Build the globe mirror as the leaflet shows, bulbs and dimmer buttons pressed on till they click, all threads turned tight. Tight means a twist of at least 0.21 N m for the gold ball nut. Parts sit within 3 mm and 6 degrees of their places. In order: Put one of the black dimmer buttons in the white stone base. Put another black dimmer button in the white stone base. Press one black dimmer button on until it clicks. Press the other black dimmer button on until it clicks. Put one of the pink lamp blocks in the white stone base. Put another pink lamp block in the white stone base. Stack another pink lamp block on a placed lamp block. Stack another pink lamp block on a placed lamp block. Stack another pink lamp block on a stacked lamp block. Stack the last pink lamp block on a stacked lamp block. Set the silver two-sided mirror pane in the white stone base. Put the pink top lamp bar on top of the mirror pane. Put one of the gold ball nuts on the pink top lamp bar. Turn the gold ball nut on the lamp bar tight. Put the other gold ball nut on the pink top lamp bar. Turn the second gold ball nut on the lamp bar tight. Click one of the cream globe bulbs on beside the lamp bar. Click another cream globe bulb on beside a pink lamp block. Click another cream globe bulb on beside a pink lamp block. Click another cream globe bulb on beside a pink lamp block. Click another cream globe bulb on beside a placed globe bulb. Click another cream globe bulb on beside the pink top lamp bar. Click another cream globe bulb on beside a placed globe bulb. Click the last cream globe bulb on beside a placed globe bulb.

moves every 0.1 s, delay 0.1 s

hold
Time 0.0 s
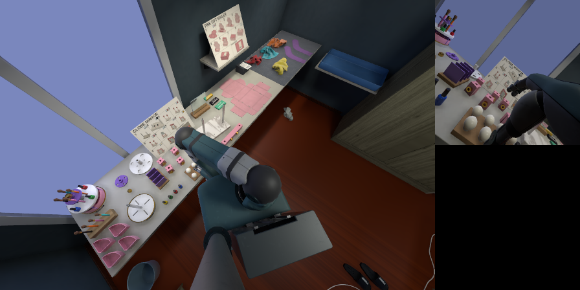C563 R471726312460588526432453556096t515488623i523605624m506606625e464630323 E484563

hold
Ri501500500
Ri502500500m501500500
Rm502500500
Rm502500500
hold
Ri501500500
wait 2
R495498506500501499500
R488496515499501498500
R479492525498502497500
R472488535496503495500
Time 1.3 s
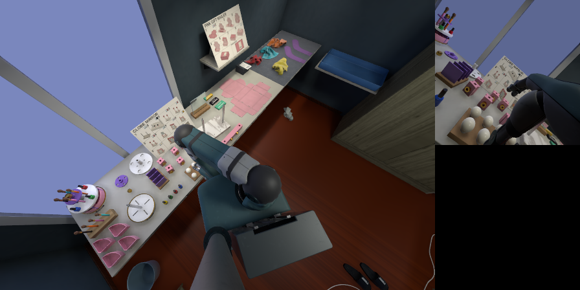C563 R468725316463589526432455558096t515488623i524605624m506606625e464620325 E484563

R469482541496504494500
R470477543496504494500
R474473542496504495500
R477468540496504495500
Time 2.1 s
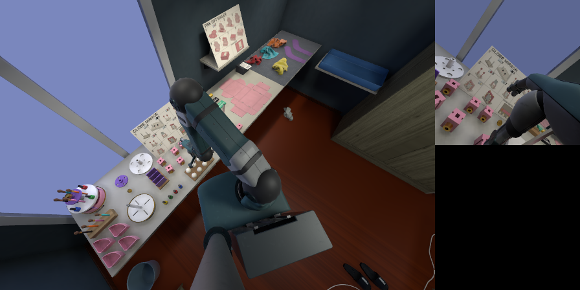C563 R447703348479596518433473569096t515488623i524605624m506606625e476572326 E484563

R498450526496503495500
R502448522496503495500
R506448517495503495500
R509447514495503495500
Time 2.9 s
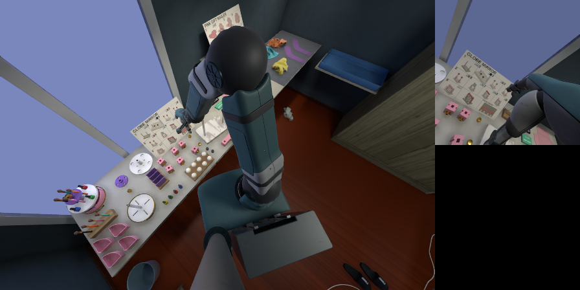C563 R452655363495600505438493578096t515488623i524605624m506606625e510532298 E484563

R517458498496502496500
R512470498497501497500
R507483500498501498500
R503494501
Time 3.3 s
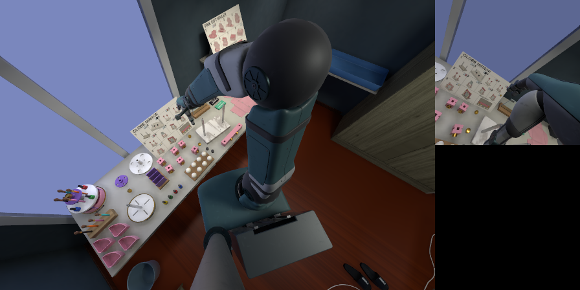C563 R458639362499600501440499580096t515488623i524605624m506606625e518528289 E484563

R501499501
hold
hold
R500502500
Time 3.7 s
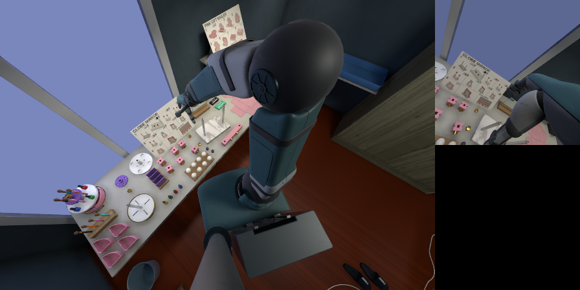C563 R459638362500600500440500580096t515488623i524605624m506606625e519528288 E484563

R500506500e500506500
R500512500e501513499
R500518500e501519499
R500522500e499521501
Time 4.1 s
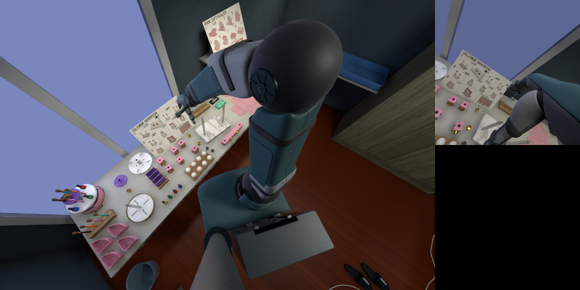C563 R459638362500600500440500580096t515488623i524605624m506606625e519527288 E484563

R500526500e498522503
R500526500e498522503
R500522500e499521501
R500520500e500520500
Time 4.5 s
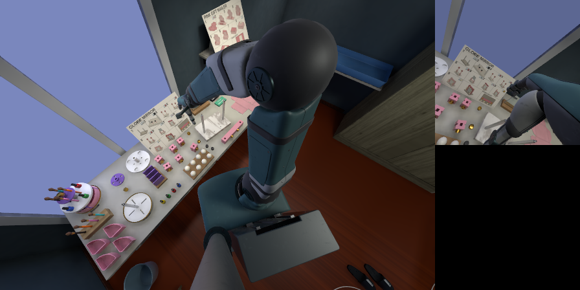C563 R459640362500600500440500580096t515488623i524605624m506606625e518528289 E484563

R500518500e501520499
R500519500e501520499
R500520500e500520500
R501520500e500520500
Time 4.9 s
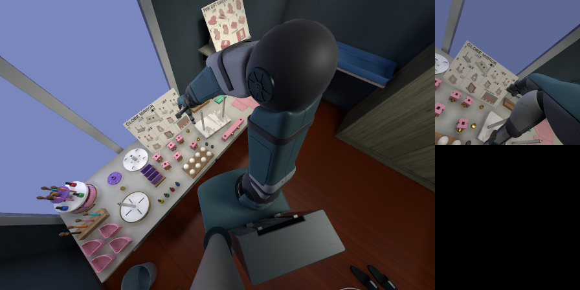C563 R459639362500600500440500580096t515488623i524605624m506606625e518528289 E484563

R501520500e500520500
R500519500e500520500
R500519500e500520500
R500519500e500520499
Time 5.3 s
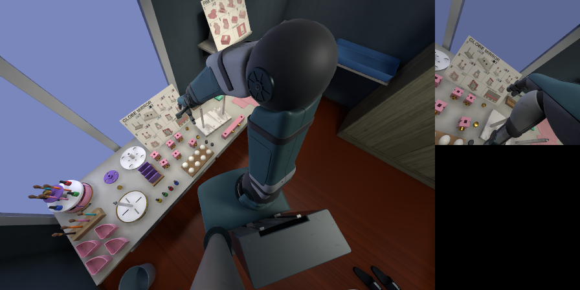C563 R459639362500600500440500580096t515488623i524605624m506606625e518528289 E484563

R500520500e500520500
R500519500e500520500
R500516500e502519497
R500510500e503515496
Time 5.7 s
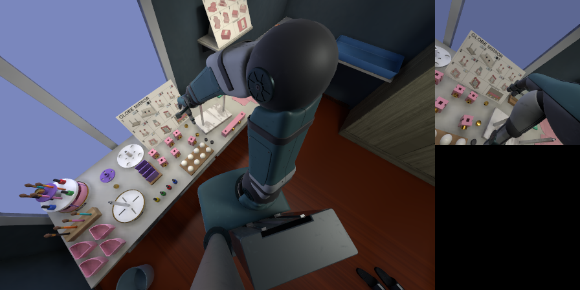C563 R459639362500600500440500580096t515488623i524605624m506606625e518527289 E484563

hold
hold
hold
hold
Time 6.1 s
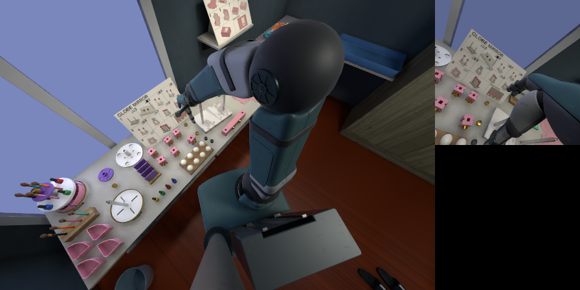C563 R459637362500600500440500580096t515488623i524605624m506606625e519528288 E484563

hold
hold
B500500495
B500500486
B500500475
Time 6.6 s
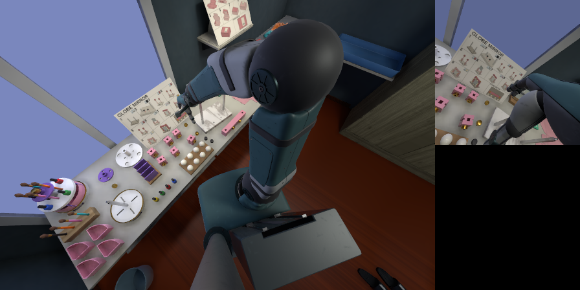C563 R459638362500600500440500580096t515488623i524605624m506606625e519528288 E484563

R501500501 B500500466
B500500458
B500500449
B500500442
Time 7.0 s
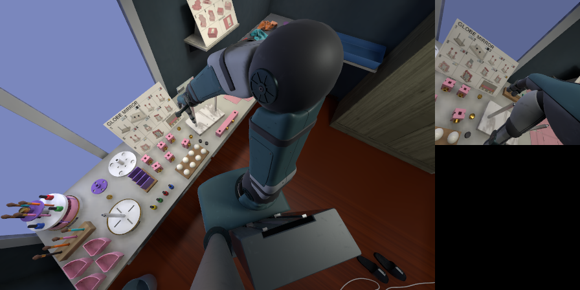C563 R459638363500600500440500580096t515488623i524605624m506606625e519528288 E484563

R501501501 B500500435
B500500430
B500500426
B500500423
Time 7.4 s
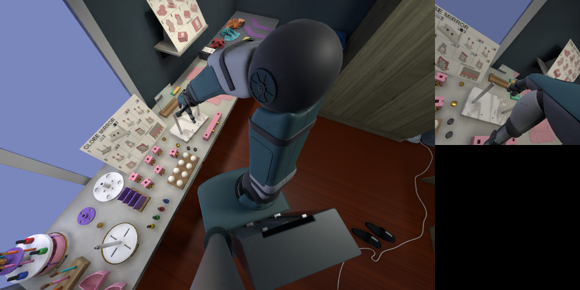C563 R459638363500600500440500580096t515488623i524605624m506606625e519528288 E484563

B500500421
B500500420
B500500421
B500500423
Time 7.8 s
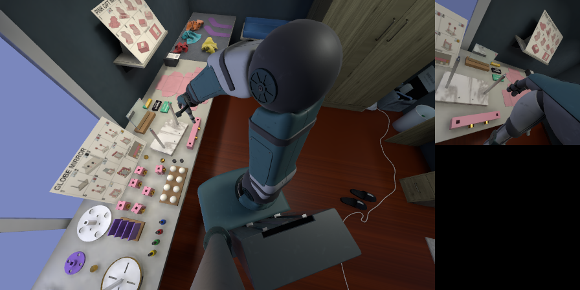C563 R459638363500600500440500580096t515488623i524605624m506606625e520528289 E484563

B500500425
B500500429
B500500435
B500500442
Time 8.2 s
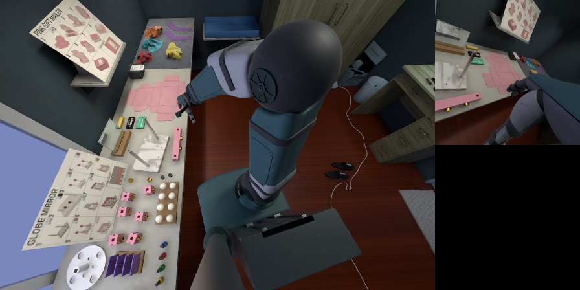C563 R459638363500600500440500580096t515488623i524605624m506606625e519528288 E484563

B500500450
B500500458
R500500500 B500500466
B500500475
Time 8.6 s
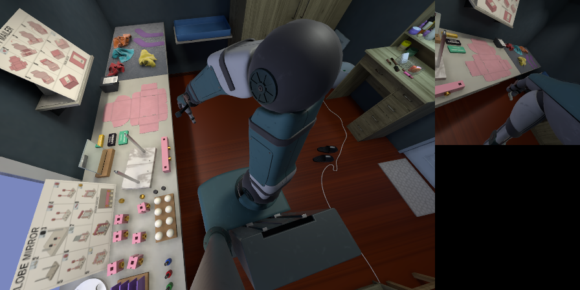C563 R459638363500600500440500580096t515488623i524605624m506606625e519528288 E484563

R500499499 B500500485
R499499499
hold
hold
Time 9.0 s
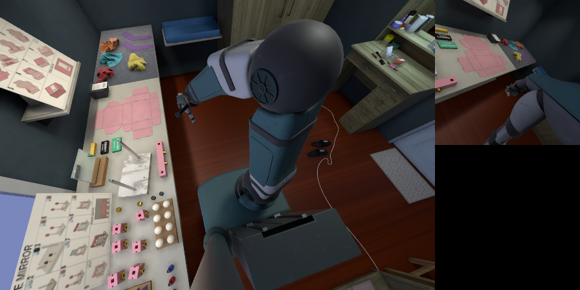C563 R459638362500600500440500580096t515488623i524605624m506606625e519528288 E484563

hold
hold
E507500
E526501
E553502
